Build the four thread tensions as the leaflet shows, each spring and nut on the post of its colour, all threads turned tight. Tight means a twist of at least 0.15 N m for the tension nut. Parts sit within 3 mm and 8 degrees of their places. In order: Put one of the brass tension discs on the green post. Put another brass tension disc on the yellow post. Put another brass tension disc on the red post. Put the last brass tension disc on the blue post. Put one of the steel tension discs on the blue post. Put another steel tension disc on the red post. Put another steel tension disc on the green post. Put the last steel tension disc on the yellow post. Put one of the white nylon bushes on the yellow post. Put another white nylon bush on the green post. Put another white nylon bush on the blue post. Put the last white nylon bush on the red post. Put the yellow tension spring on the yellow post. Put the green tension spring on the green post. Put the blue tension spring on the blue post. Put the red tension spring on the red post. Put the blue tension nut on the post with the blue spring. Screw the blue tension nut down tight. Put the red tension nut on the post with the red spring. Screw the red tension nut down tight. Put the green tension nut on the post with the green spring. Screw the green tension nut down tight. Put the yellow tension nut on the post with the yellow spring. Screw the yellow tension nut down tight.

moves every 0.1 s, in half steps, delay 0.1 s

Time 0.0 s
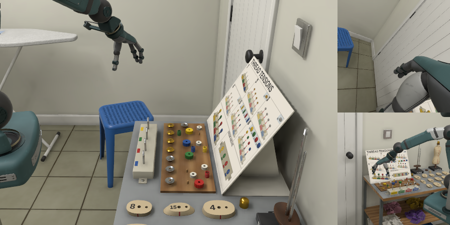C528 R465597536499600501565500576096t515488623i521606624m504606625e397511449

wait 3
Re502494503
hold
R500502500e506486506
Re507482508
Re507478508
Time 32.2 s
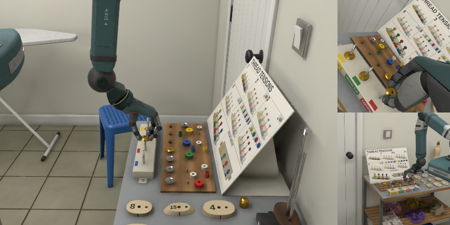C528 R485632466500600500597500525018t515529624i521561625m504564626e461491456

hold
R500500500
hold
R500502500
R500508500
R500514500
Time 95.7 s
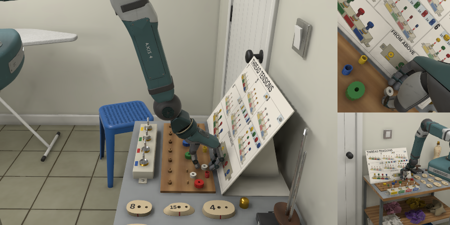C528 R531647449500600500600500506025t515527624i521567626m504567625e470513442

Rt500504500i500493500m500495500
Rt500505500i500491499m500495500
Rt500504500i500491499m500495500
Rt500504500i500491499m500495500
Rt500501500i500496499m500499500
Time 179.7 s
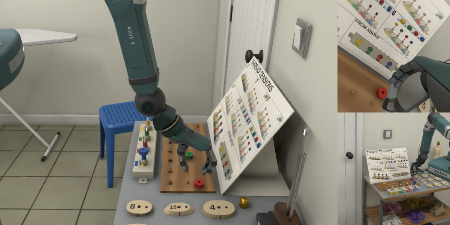C528 R523636429501600502599499488035t515522624i521572625m504572625e467499430

R505506497
hold
R500500500500500500500
hold
hold
R501510502
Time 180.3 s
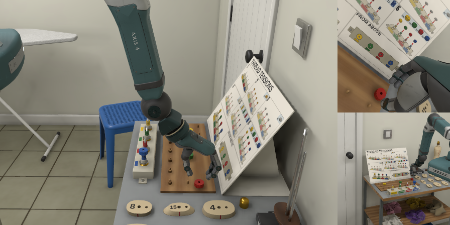C528 R525638428500600500600500491035t515522624i521572625m504572625e468502430

R505524504
R505534504
R501536502
R500526500
R500514500
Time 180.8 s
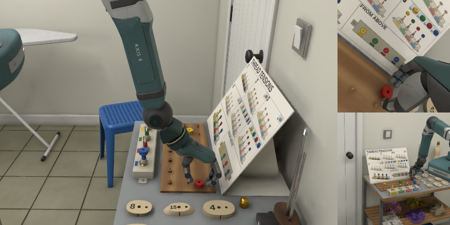C528 R525645429500600500600500491035t515522624i521572625m504572625e469508430

hold
R500502500
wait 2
Rt500501500i500498500m500498500
Rt500504500i500495500m500495500
hold
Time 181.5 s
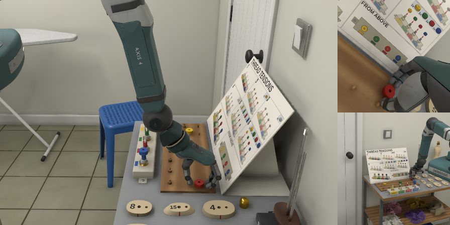C528 R525646429500600500600500491034t515523624i521571625m504571625e470510430

Ri500495500m500495500
Rt500503500i500495500m500495500
Rt500503500i500495500m500495500
Rt500503500i500495500m500495500
Rt500499500i500500499m500495500
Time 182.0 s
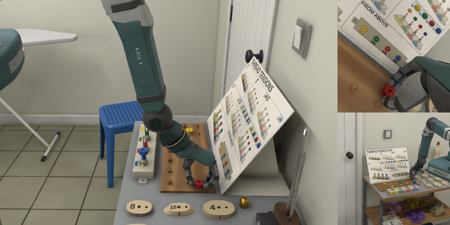C528 R525646429500600500600500491022t515527624i521564626m504563625e470510430

Rm500495500
Rt500501500i500499500m500500499
Rt500505499i500496500m500500499
hold
hold
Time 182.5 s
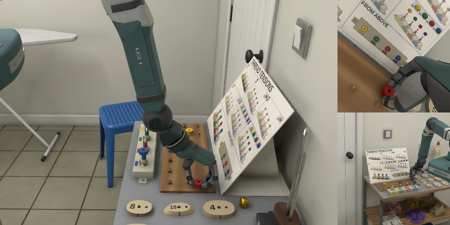C528 R525646429500600500600500491019t515527624i521563625m504560625e470510430

R500490500
R498476501t501503500
R483464515500496500500
R460456535500492500500
R441456553500490500500
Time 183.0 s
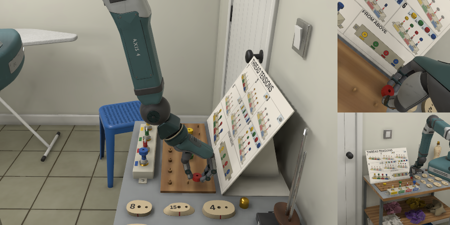C528 R523641431500600500600500493019t515527624i521563626m504560625e469505431

R432462563500488500500t501505499i500495499m500499500
R429468565500486500500t501506499m500498500
R427472566501484502500
R428474567501484502500t501507498i499494498
R426474568501482502500m500498499
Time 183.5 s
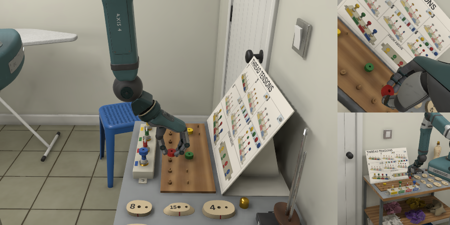C528 R504631447501600500600499506018t515528624i522562626m504559625e464492440

R428476567501482502500
R432478565501482502500t501507499
R445484553500484500500m500499500
R461494537500488500500
R480498521
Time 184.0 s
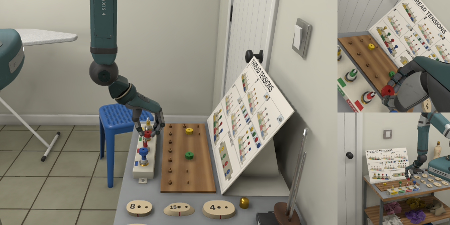C528 R487626462501600500598499521018t515527624i521562625m504559625e459485452

R492500509501498502500
hold
hold
R502510503
R501518506500498500500
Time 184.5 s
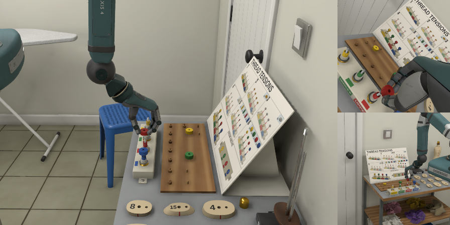C528 R486626464500600500597500523018t515528625i521562625m504559625e458485454

R501518506
R501516502
R500512500
R500508500
R500504500
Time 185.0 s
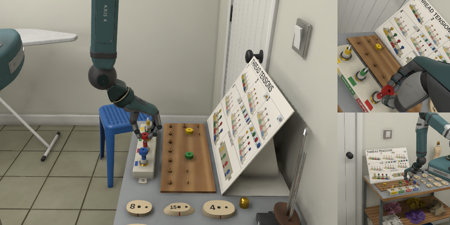C528 R486630465500600500597500524018t515528625i521562625m504559625e461489455

hold
hold
R499504498
R500508500
R500508500
R500506500
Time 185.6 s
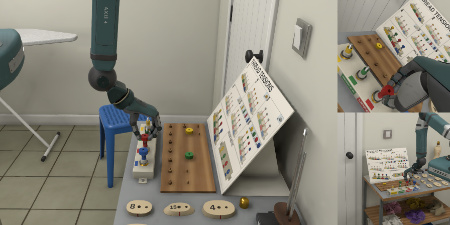C528 R486631465500600500597500524018t515528625i521562625m504559625e461490455

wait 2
Rt500504499i500497499
Rt500499500i500499500m500499500
Rt500498500i500502500m500502500
Rt500496500i500504500m500505500
Rt500490500i500511500m500513500
Rt500492500i500512500m500514500
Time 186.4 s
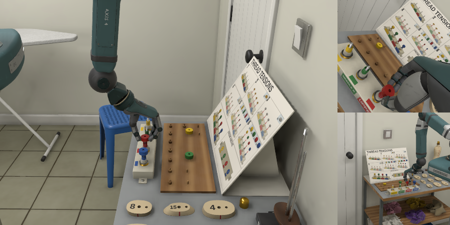C528 R486632465500600500597500524024t515524625i521565625m504562625e462491455

Rt500496500i500508500
hold
hold
Ri500499500
R507502492500502500500t500501500
R520506479500506500500
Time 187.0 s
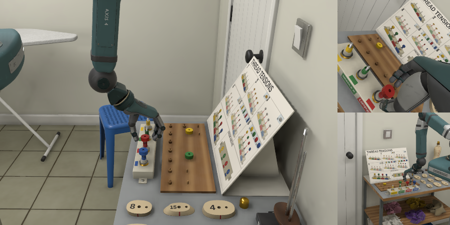C528 R486632465500600500597500523041t515519625i521574626m504574625e462491455

R525508483500506500500
R520504502500500500500
R511500515
R499498514500496500500
R495500512t503502500
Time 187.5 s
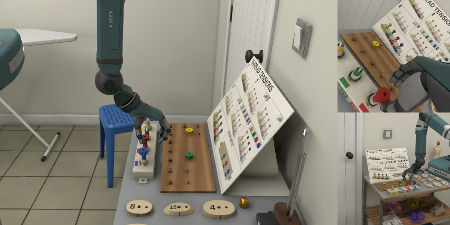C528 R490633464500600500598500522042t511517625i521574626m504574625e462492454

R495500512502498499500t505503500
R495500512502498499500t506504500
R498500513500496500500t507505500
R501500513t508506499
R505498513500498500500t507507499
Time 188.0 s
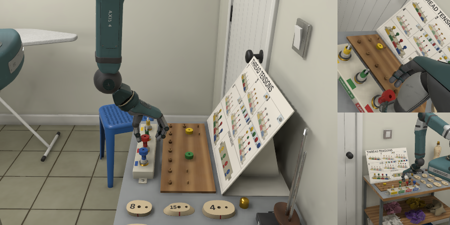C528 R489633467500600500597500525044t514515625i521574626m504574625e462493456

R507498512500498500500t505509499
R507498512t502509499
R509498511501498497500t500509499
R511500507t498508499
R513500506t497507499
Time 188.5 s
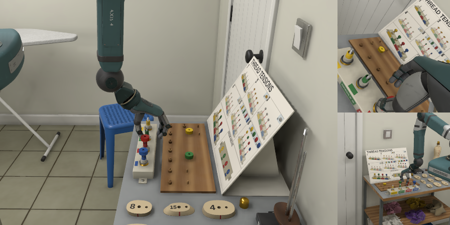C528 R490633470500600500596500527040t520519624i521574626m504574625e461493458

R512500505t495506499
R513500502t494504499
R512498500t493503500
R512498497500500500500t493501500
R511500496500502500500t492499500
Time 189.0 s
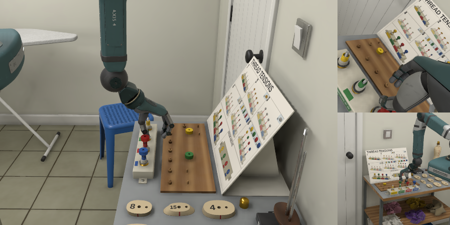C528 R493633471500600500596500527035t520524624i521574626m504574625e462493458

R509500492t491497500
R507500492t492495500
R504502491500502500500t492494500
R500502488t494492501
R497502488500502500500t496491501
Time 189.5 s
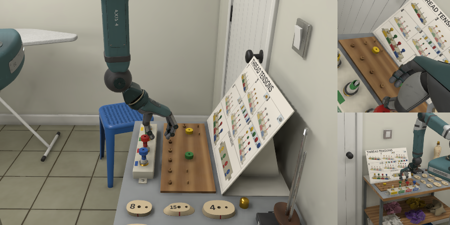C528 R496633468500600500597499524033t513526623i521574626m504574625e462493456

R497502488500502500500t498489501
R495502487500502500500t500489501
R493502488500502500500t501488501
R490502490501502502500t503488501
R487502489501502502500t504489501
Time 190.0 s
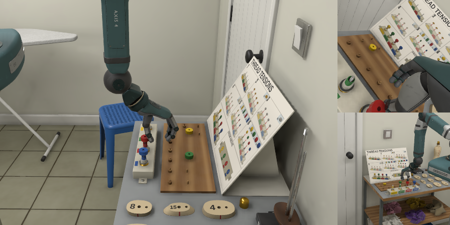C528 R496633465501600500597499522037t510522624i521574626m504574625e462493454

R485502490500502500500t506489501
R484502493t507490501
R485502495t508492501
R486500496t509494501
R487500498t510498500
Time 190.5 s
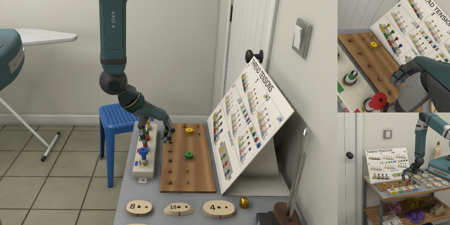C528 R493633464500600500598500521046t510513624i521574626m504574625e463493454

R488500500500500500500t510501500
R489500502t508504500
R490500506500498500500t506506500
R492500509t505507500
R493500508500498500500t504508500
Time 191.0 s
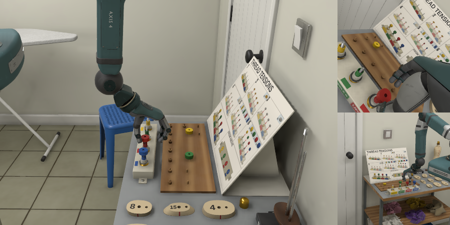C528 R490634465500600500597500523047t517512625i521574626m504574625e462493454

R496498509500498500500t503509500
R497498511500498500500t501509499
R501500513500498500500t501509499
R504500514500496500500t500509499
R505498513t499509499
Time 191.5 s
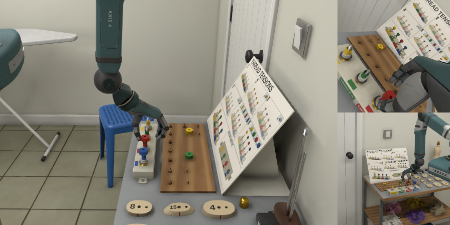C528 R489634467500600500597500525043t519516625i521574626m504574625e462493456

R509498511
R510498510502498499500t498509499
R512500509t497509499
R513500506t496509498
R512498505t495509498
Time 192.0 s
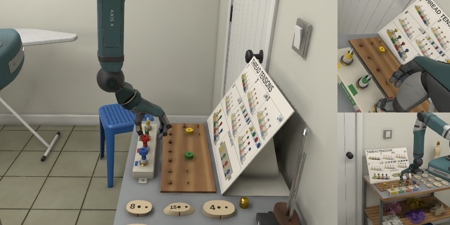C528 R490634470500600500596500527040t519519625i521574626m504574625e462493458

R514498504t494508498
R513500502t494504499
R513500499500500500500t492503500
R511500496t492500500
R509500492500502500500t492497500
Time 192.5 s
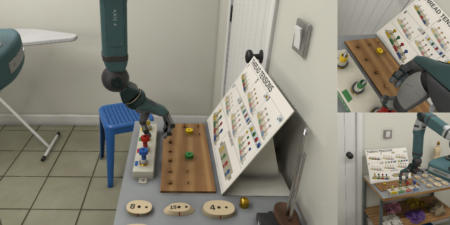C528 R494633470500600500597500526032t517527623i521574626m504574625e462493458

R507500492t493495500
R504500491500502500500t494493501
R503500489t496491501
R500502488500502500500t498490501
R497502488500502500500t499489501
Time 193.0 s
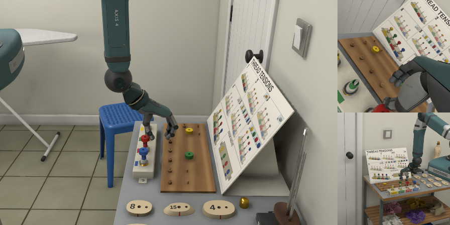C528 R496633468500600500597500524033t512526623i521574626m504574625e462493456

R495502487500502500500t500489501
R492502486500502500500t501488501
R490502487500502500500t502488501
R488502488500502500500t503487501
R485502490
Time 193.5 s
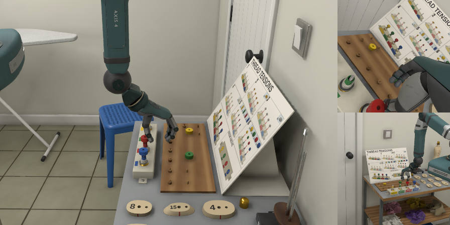C528 R496633465500600500598500522037t511522624i521574626m504574625e462493454

R484502493t505488501
R485502495t506490501
R485502495t508493501
R489500497t509496501
R495500499t509500501
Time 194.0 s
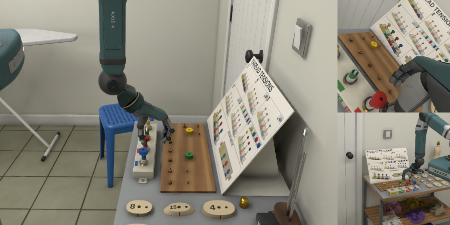C528 R493633464500600500598500522048t512511625i521574626m504574625e463493453

Rt507503500
Rt507506500
Rt506507500
R498500501t506509500
R494500501t506510500
R492500502t507511499
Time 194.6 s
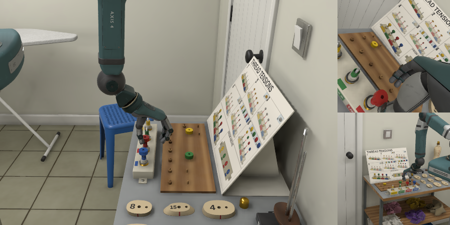C528 R492633464500600500598500522047t514512625i521574626m504574625e463493454

R494500506500500500500t507510499
R493500508500498500500t507510499
R494500510t507510499
R497498511502498499500t507511499
R500498512t506511498
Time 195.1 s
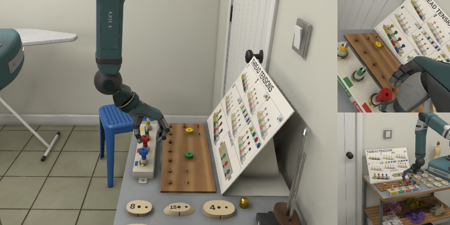C528 R489634465500600500597500523044t515516625i521574626m504574625e462493455

R503500512500498500500t504512498
R505500513500496500500
R507498512t500511498
R509498511t498510498
R509498511502498499500t496509499
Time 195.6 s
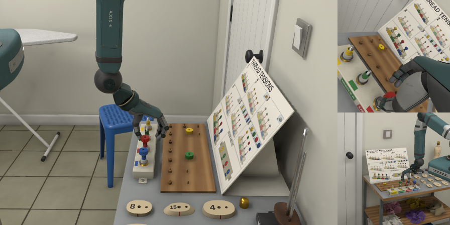C528 R489634468500600500597500526040t522520624i521574626m504574625e462493457

R510498510t495508499
R511500507500498500500t494506499
R513500506t493504499
R512500505t492502500
R513498502t491501500
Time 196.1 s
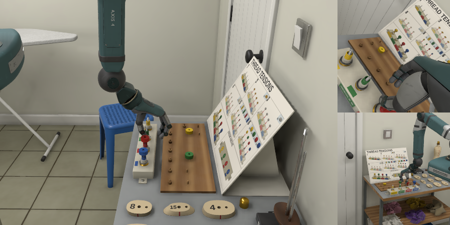C528 R491634470500600500596500527034t520525623i521574626m504574625e462493458

R511498498t491499500
R511500496500500500500t491497500
R510500494500502500500t491495500
R507502492t492493500
R504502491500502500500t493491501
